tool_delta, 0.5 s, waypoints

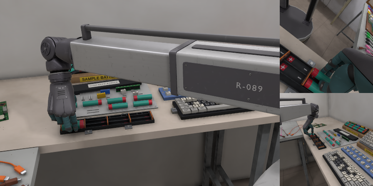R -220 480 766, -3 97 24, 16 24 -96, 13, tips 14 33 122, 24 62 123, 7 62 122, -8 29 64, -17 31 56. Base. Camera 494, -2 44 90, 100 4 0

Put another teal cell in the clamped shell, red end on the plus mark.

R500500500500500500505t500498500i500502500m500503500r500500499l501500501 B500500500
